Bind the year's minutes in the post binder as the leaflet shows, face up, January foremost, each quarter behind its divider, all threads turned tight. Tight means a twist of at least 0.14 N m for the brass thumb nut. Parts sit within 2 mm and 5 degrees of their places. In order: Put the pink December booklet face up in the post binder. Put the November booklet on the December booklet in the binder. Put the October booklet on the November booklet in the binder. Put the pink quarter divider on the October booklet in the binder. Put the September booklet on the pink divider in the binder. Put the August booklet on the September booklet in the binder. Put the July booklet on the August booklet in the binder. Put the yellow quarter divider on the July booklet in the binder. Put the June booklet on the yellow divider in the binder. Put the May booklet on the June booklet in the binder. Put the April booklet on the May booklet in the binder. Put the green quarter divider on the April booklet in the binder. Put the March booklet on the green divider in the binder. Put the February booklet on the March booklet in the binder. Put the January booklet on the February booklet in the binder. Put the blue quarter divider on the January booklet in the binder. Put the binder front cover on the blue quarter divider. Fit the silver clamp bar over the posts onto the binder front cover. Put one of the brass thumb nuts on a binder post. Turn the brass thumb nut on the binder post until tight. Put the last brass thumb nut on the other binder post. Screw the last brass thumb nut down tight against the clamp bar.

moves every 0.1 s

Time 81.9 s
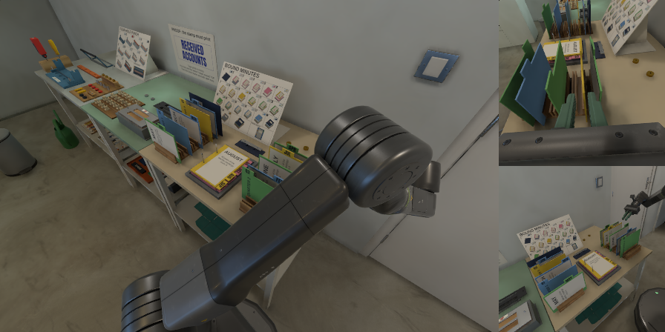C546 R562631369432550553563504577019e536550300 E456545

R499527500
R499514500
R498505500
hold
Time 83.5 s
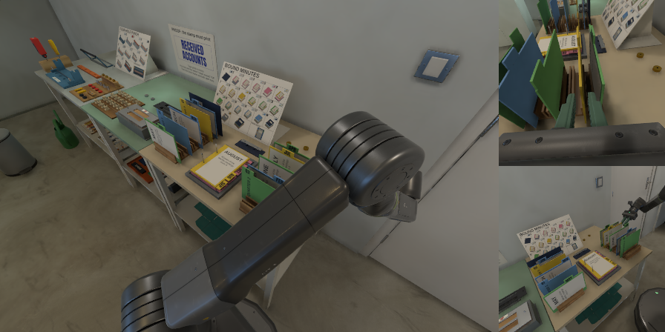C546 R557640373432550554563504577019e538553304 E456545

R481513514
R486509510500500500482
R492504505
hold
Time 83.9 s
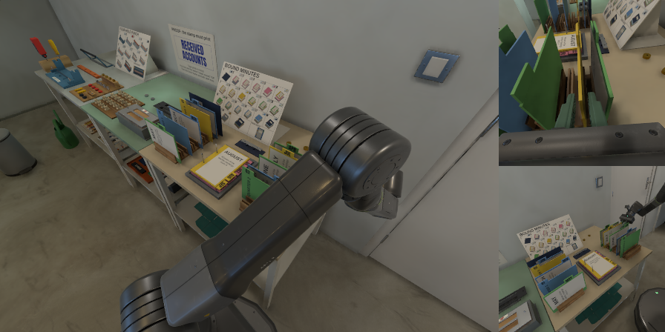C546 R552645377432550553563504577010e536554308 E456545

hold
R499498499
R499494499
R499485500
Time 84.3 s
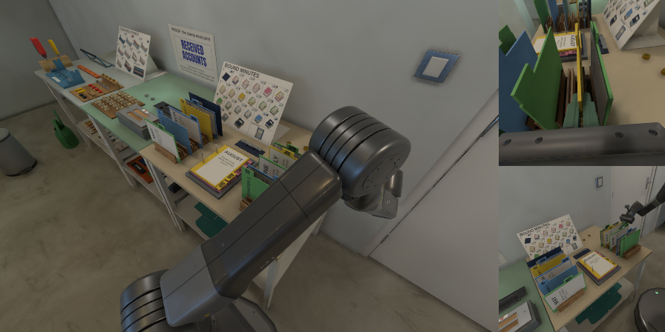C546 R552644377432550554563503577004e536554307 E456545

R499467501
R499450501
R500438501
R500433502
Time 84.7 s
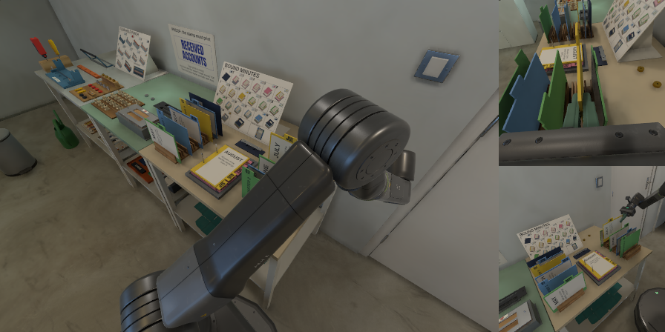C546 R552625378432550553563504577004e529545304 E456545

R500432503
R499435503
R497447503500501502500
R493463504500503504500
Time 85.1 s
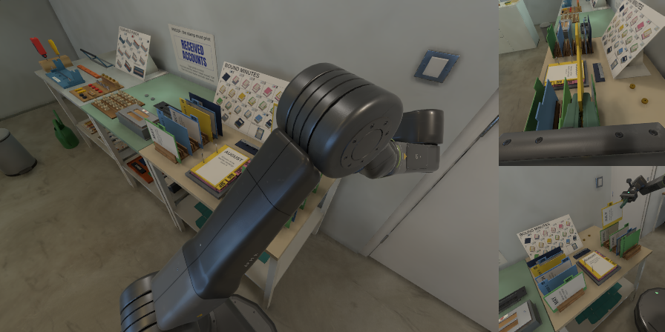C546 R552599379432550553564504577004e521536301 E456545

R485483507500508509500
R476498510499512515500
R466507513499517521500
R458509517498521525500
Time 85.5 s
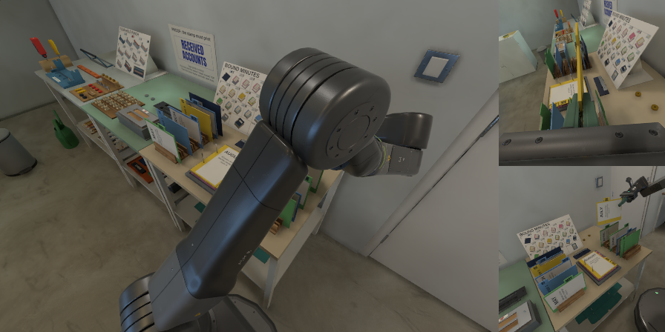C546 R543596383433537565573520565004e516532300 E456545

R451509519497524528500
R448508520497525530500
R444507519497525531500
R441505518497525531500
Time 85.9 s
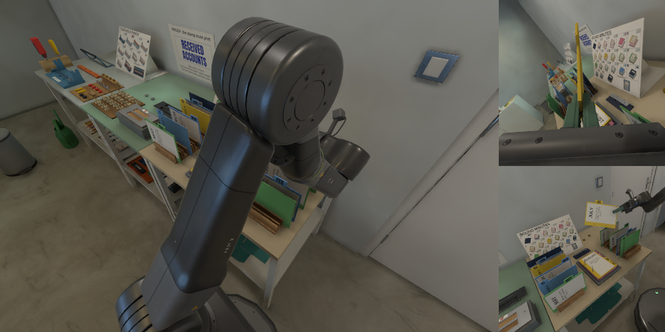C546 R522600392450513585575555535004e502526304 E456545

R439503514497524530500
R439502509497523528500
R443502505498521525500
R447503503498519522500
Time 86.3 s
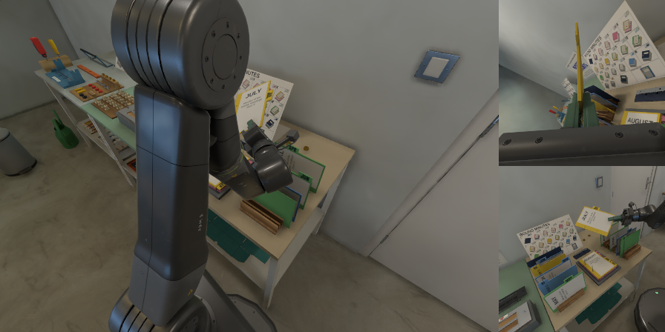C546 R497601396479502598554584510004e480519308 E456545

R452508502498518521500
R454514500498518521500
R458525495498517521500
R462535491499515519500
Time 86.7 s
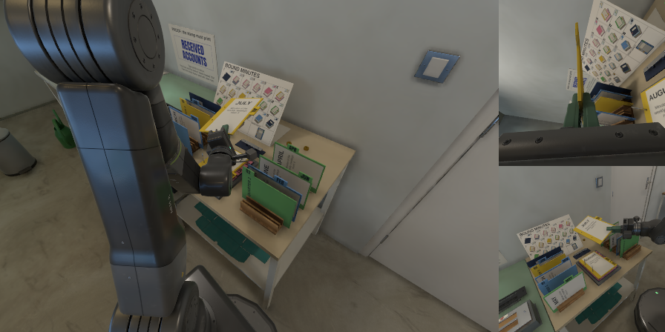C546 R478608396504503600526597496004e459519312 E456545

R470543487499511514500
R477547486499508509500
R487549488500504505500
R493550493500502502500
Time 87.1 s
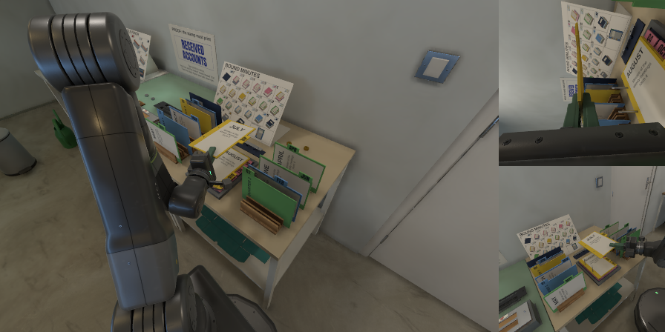C546 R468625391516506599511599492004e443532332 E456545

R498546497
R499539498
R500527498
R500515499
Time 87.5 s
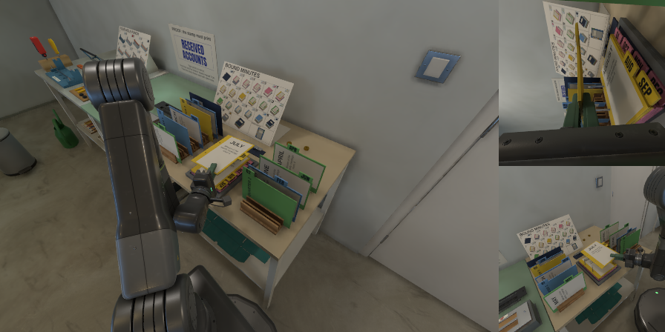C546 R467643389517507598510599492004e437552351 E456545

R501505499
R500501499
hold
hold
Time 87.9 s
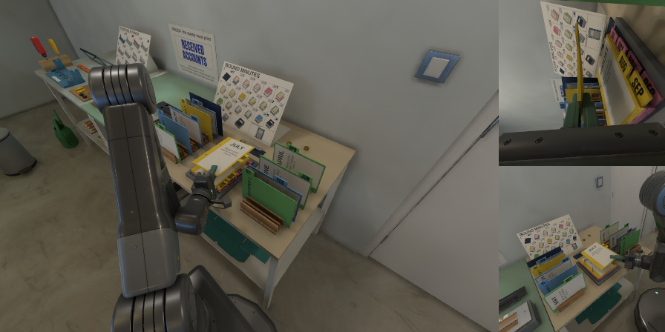C546 R467646390517507598510599492004e436554353 E456545

hold
hold
R501499498
R502499497
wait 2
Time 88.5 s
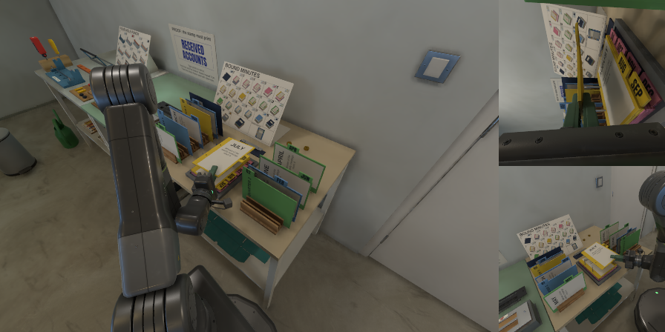C546 R468646389517507598510599492004e437554353 E456545

hold
R498499501
R496499503
R493498506501499500500
R491498508
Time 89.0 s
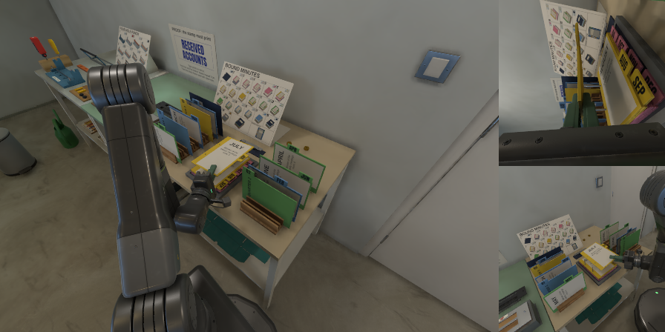C546 R467646390517507598510599492004e436553353 E456545

R491499508
R492500507
R495501504
R497502501
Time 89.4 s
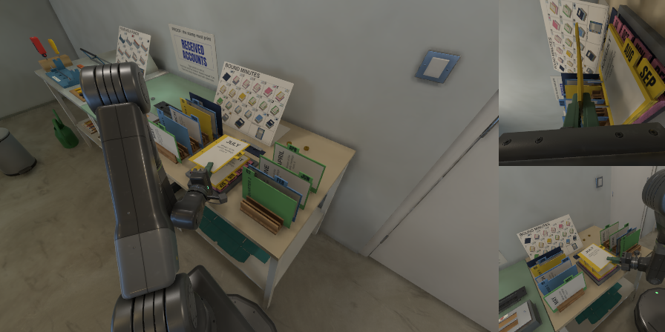C546 R463646394516506598510599492004e434553351 E456545

R499504499
R500505499
R501505499
R500504499
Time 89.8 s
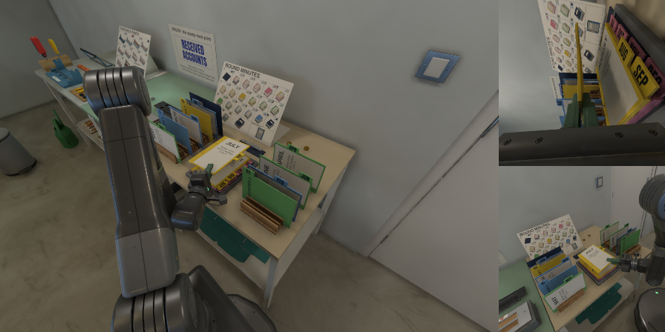C546 R463649394516506598510599492004e433556353 E456545

R500502499
hold
R500500499
hold
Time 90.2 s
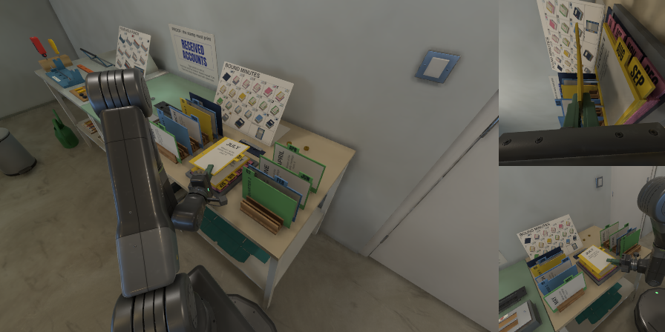C546 R463650394516506598509599492004e433557354 E456545

hold
hold
R500502499
R500506499
R500511499
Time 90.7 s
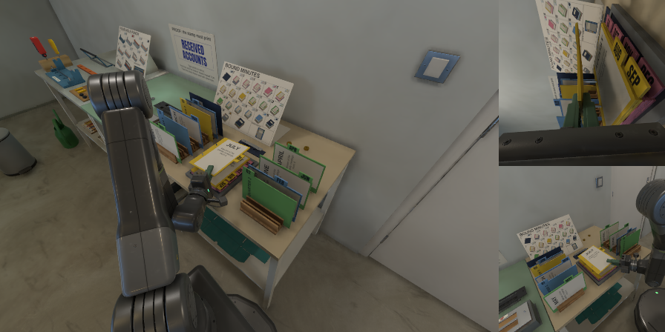C546 R463651394516506598510599492004e432559355 E456545

R500514499
R500513499
R500510499500500500518
hold
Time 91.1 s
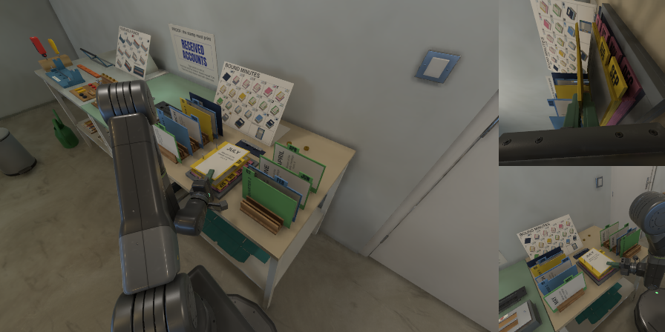C546 R463657394516506598509599492004e431565359 E456545

hold
R500499499
hold
hold
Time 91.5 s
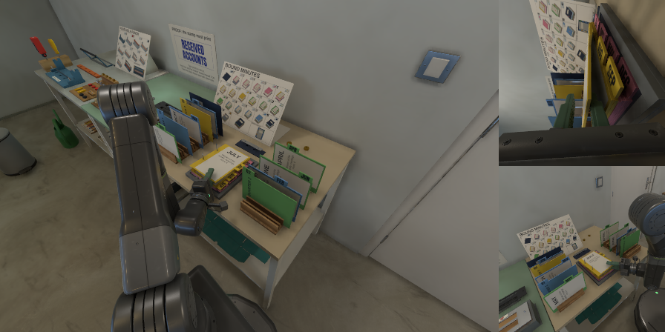C546 R463657394516506598510599492022e431566359 E456545

R500499498
R501499494
R502499488
R505498479
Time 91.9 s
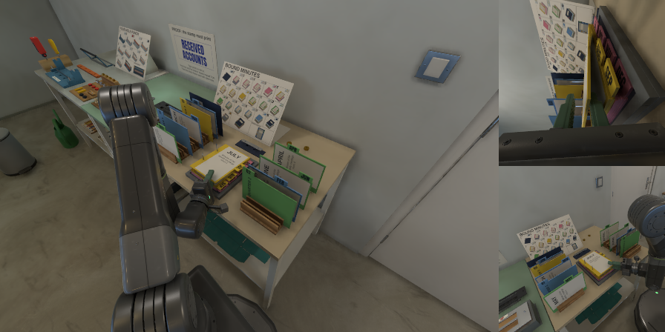C546 R463657391516506599510599492022e430567360 E456545

R507497471
R507497466
R507495467
R505484475
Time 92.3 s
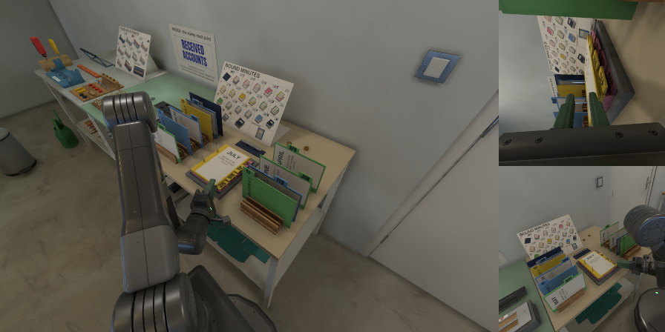C546 R466656380516506598510599492022e428573362 E456545

R503472485501499499497
R498459495501496496500
R494451503501493492500
R487447512502489486500
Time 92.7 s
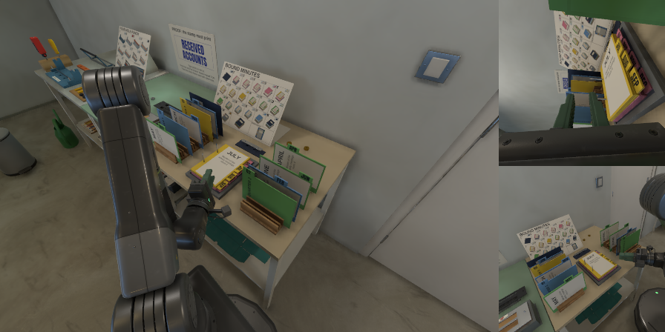C546 R465638378509504599518598494019e433555353 E456545

R480448521502484481500
R476455533502479476500
R476465543503476472500
R480480553503474469500
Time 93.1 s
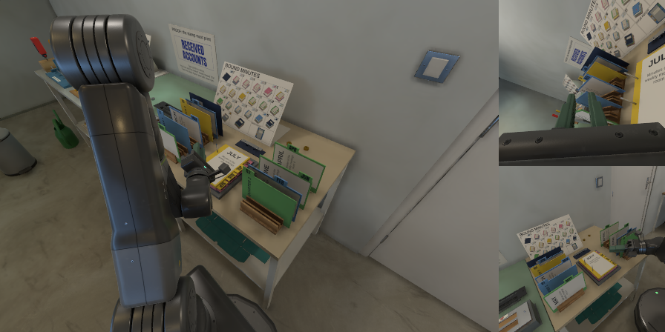C546 R455621394480502598552585509019e449530331 E456545

R484493559503473468500
R488501563503473468500
R489503563503473469500
R491504562503474469500
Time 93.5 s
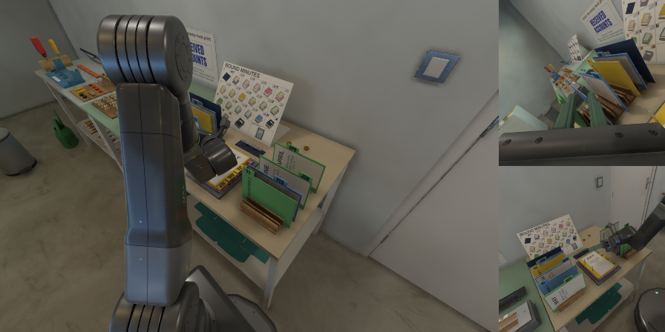C546 R450620417451512586574558534019e463530332 E456545

R495505560503474468500
R502508556503475469500
R509513550503476471500
R517520542502480475500
